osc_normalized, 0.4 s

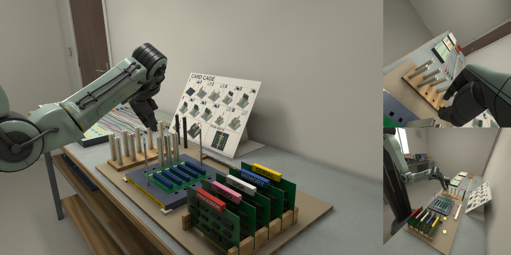R 558 231 174, 33 13 -94, -9 99 10, 10, tips 19 36 149, 21 75 150, 8 54 78, -13 49 71. Base. Camera 236 -585 447, 48 82 -32, 86 -51 -4

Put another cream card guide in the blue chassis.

[-0.205, 0.433, -0.102, 0.008, 0.002, 0.011, 0.81, 0.001, 0.008, 0.005, 0.000, 0.000, 0.000, 0.000, -0.011, 0.052, 0.000, -0.001, 0.030, 0.000, 0.000, 0.000]
